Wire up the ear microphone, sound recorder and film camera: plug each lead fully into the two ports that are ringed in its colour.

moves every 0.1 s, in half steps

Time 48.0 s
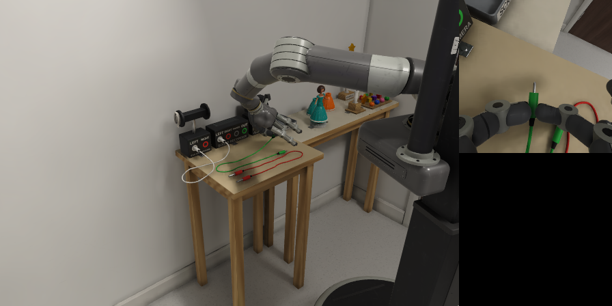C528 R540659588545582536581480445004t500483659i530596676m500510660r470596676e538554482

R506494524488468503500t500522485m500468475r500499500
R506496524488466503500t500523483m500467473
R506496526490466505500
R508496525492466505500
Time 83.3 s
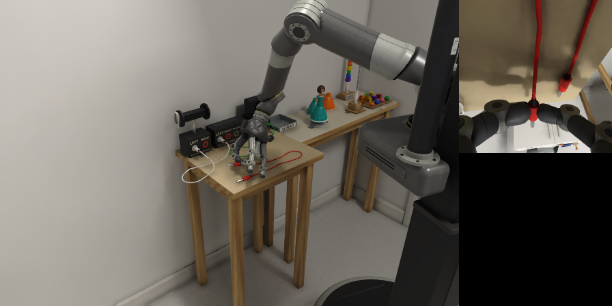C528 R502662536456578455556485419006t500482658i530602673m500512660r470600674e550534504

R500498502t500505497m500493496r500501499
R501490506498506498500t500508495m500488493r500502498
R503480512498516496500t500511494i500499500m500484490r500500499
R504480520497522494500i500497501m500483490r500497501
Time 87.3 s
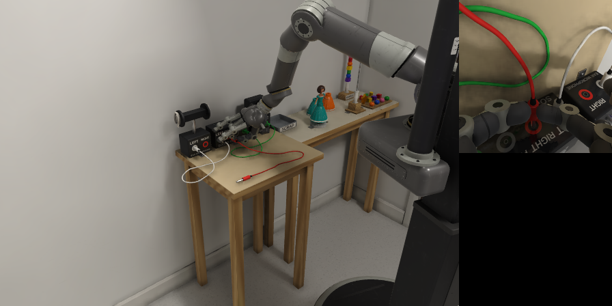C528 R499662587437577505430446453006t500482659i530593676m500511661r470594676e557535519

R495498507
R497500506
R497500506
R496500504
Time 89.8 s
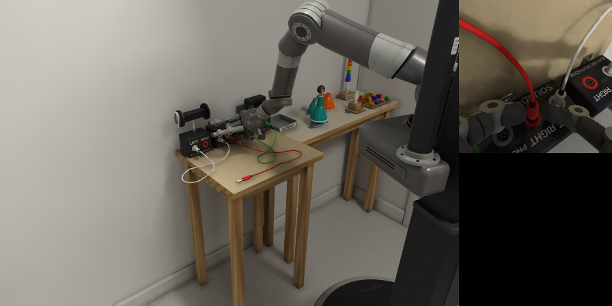C528 R495663591430568522432445452020t500477657i530624657m500521660r470622659e555537517

R498510500523514516500m500499500r500503497
R498508500521514514500r500504496
hold
R502502500504502504500t500501501
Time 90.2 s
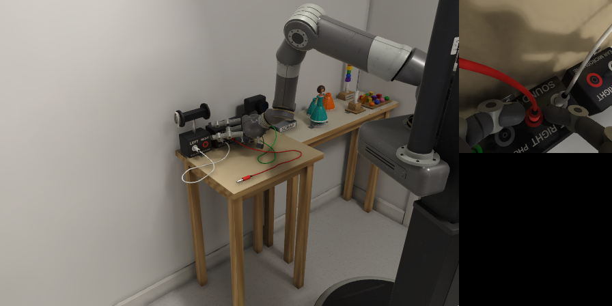C528 R495664591427559535432446450021t500476657i530624657m500520660r470622659e552541513

Rt500502501
R500500500t500504500m500496500r500503497
Rt500505500m500495500
hold
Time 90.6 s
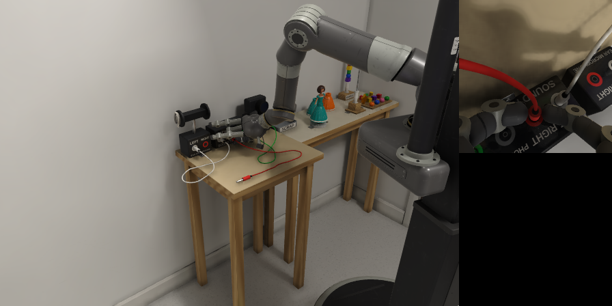C528 R495664591427558535433446450014t500480658i530624657m500516660r470621660e552541513

Rt500504500m500495500r500503497
Rt500500501m500500501
Rt500506496i500497503m500488493r500502498
Rt500514490i500495504m500476483r500499501
Rt500520486i500493506m500468475r500495504
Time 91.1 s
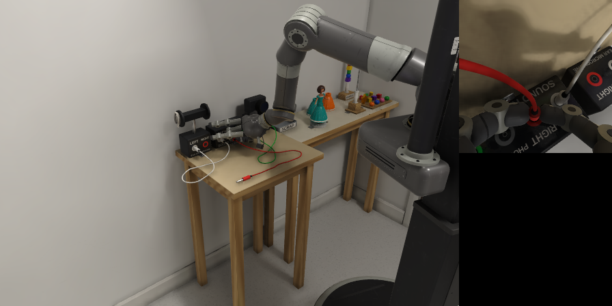C528 R494664591427558535433446450008t500482656i530621660m500513659r470619662e552541513

Ri500492506m500470477r500493506
R500500502t500520488i500492506m500468477r500492506
R499500506i500492506r500493505
R495500510i500492505
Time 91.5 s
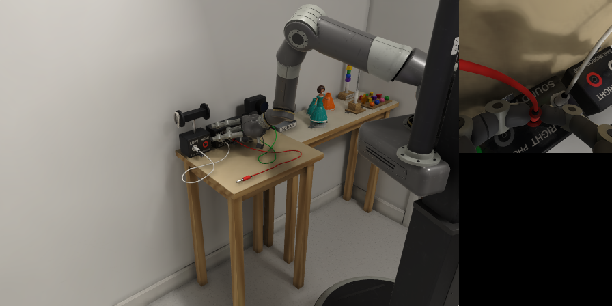C528 R494664591427558535433446450007t500483656i530612667m500514658r470608670e552541514

R493500515i500492505r500499501
R489498517i500492505
R488498519i500492505
R486498523i500492504
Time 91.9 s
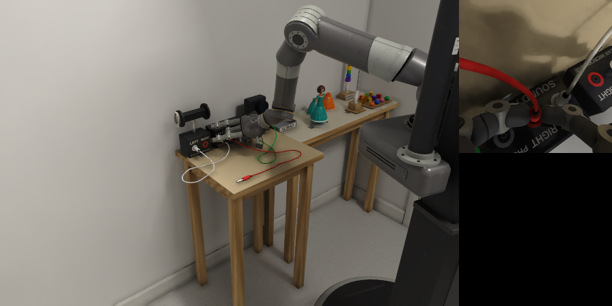C528 R493664592427558535433446450007t500483656i530602673m500514658r470608670e552542514

R484498525i500492504e496510500
R488498521
R490498519
hold
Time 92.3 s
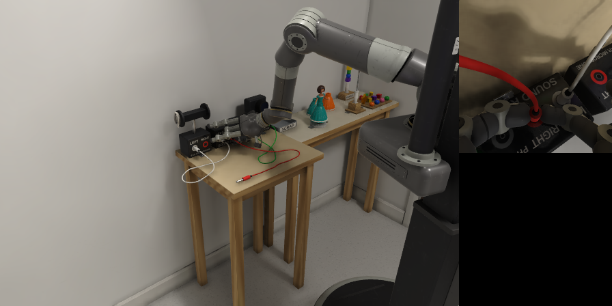C528 R492665594427558535433446450007t500483656i530596676m500514658r470608670e551543514

hold
R493496513
R497496508t500515492i500499500m500474484
R499496506t500505498m500490496
R500498504t500499500i500501500m500499500
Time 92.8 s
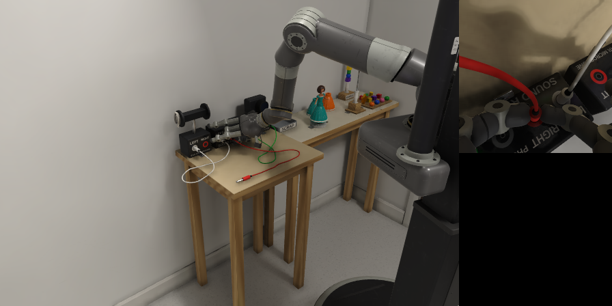C528 R493664594427558535433446450007t500483656i530595676m500514659r470608670e551543514

Rt500498500i500501500m500501500
Rt500497500m500502500
Rt500496500m500503500
Rt500493501i500514492m500507500r500508494
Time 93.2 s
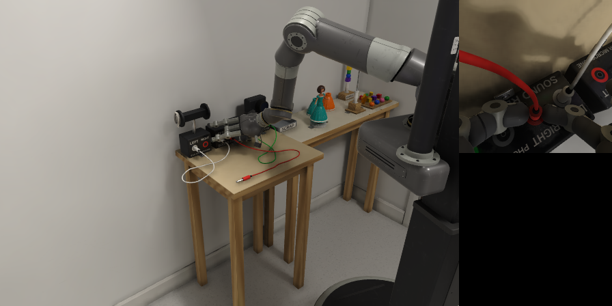C528 R493664594427558535433446450014t500480656i530596676m500517659r470608670e551543514

Rt500495501i500517490m500507500
R504496498i500516490m500505500r500509493
R517486490t500498501i500515490m500501500r500509492
R530474479i500511492m500500501r500508493
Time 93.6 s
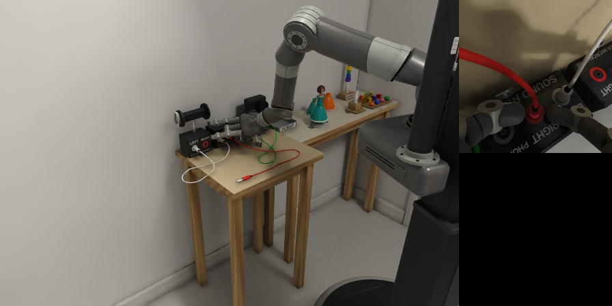C528 R494663593427558535433445450024t500476657i530615665m500523659r470618663e552541514

R541466466502498498500t500498502i500509493r500506495
R542464458503492494500i500505496r500504497
R533472459503486492500
R523480462505480488500t500501500
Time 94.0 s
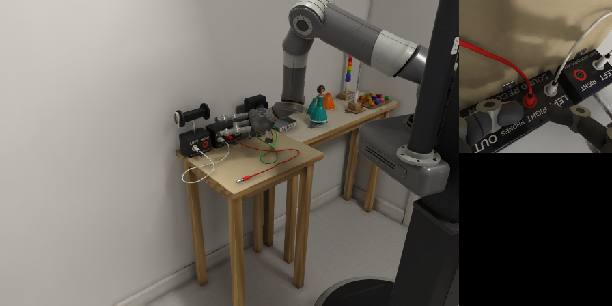C528 R503656585427560532434449445026t500474659i530624657m500523660r470625657e555531510

R519484460507474485500e502476476
R518486458509470485500
R516488456509468485500t500501499i500500499
R514490459509468485500
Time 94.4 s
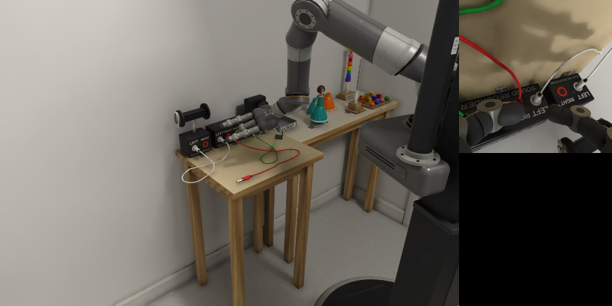C528 R507653576428566521442460428025t500475658i530624658m500523660r470625657e555526505

R514492459509466487500i500501499
R514492457509466487500
R514494457507466489500
R512494455507466491500e496494482
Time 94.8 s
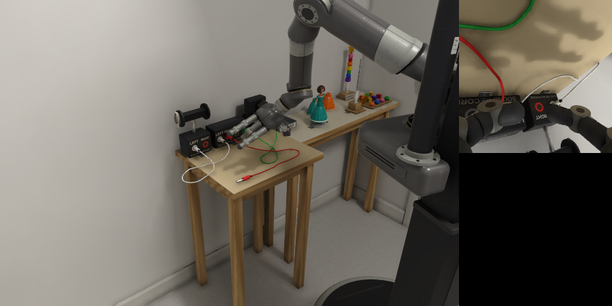C528 R510651566431572508460471413024t500475658i530625656m500523660r470625657e556523502

R514496457507466491500
R514496453507466491500
R516496452507466493500
R516498450505464493500
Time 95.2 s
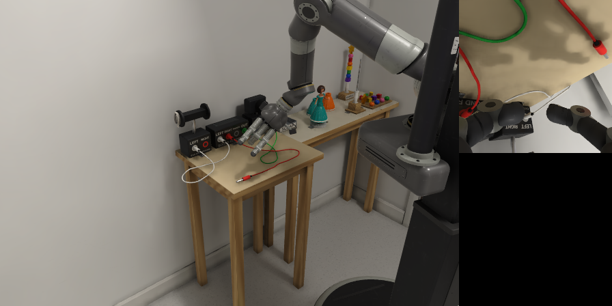C528 R514651555435576495483479404024t500475658i530625657m500523660r470625657e556521497

R516500450505464493500
R516502448506466495500e494500480
R515504444506466497500e492504481
R515508442504466500500e493504485
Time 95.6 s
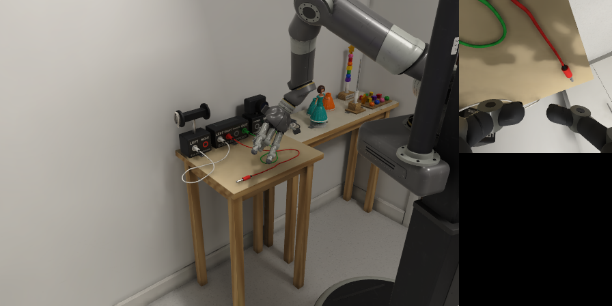C528 R518651543441578482509484402024t500475658i530625657m500523660r470625657e555521493

R512510449504470500500
R508518453502476500500
R498526456500484500500
R491528467500492500500
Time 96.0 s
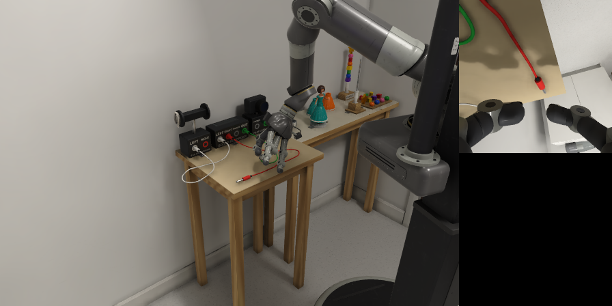C528 R520655532445579473527486405024t500475658i530625657m500523660r470625657e553523491

R492518483
hold
hold
hold
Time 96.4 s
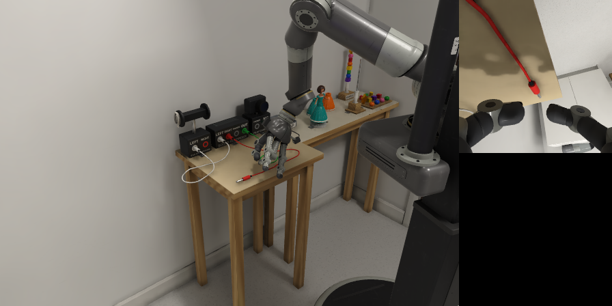C528 R519657530445579472528486405024t500475658i530625657m500523660r470625657e552524490

R485518493
R471536487
R467542485500498500500e477536490
R471538487502498500500
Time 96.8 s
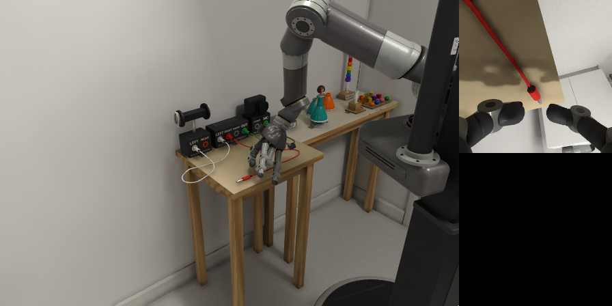C528 R514664528445579472529486405024t500475658i530625657m500523660r470625657e548529489

R479534488
R485528491
R490522495
R494516497
